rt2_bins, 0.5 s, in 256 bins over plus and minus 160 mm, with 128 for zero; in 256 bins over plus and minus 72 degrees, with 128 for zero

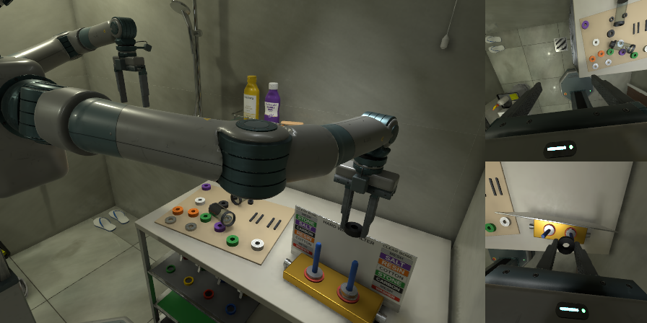R 475 -769 240, 0 1 -100, -11 -99 -1, 41. L 489 103 446, 0 0 -100, 0 -100 0, 128. Base. Camera -158 -860 678, 75 52 -41, 57 -82 1

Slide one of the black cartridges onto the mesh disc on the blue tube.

0 122 119 89 128 128 127 181 128 128 128 128 128 128 0 128 128 128
